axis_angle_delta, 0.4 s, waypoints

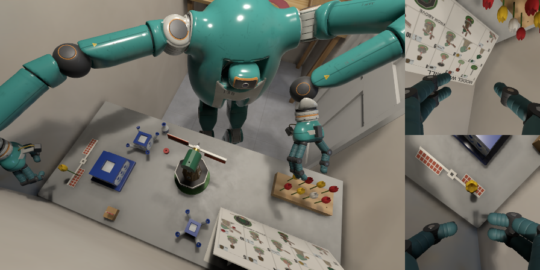R 378 -738 163, 1 1 -100, 96 29 1, 39, tips 0 -29 130, 12 27 131, -12 27 131. L 513 124 289, 86 7 -51, -15 98 -12, 63, tips 0 41 145, 12 -40 147, -12 -40 147. Base. Camera 642 -225 832, -45 8 -89, 11 99 3

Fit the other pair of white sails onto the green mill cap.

right position: -3.6 4.9 1.1; rotation: -0.01 0.00 1.00 22.2; gripper: 4.1; thumb: 0.0 -0.1 -0.1; index: 0.0 0.1 0.0; middle: 0.0 0.1 0.0
left position: 0.0 0.0 0.0; gripper: 6.4; thumb: 0.0 0.0 0.0; index: 0.0 0.0 0.0; middle: 0.0 0.0 0.0
base: 0.0 0.0 0.0
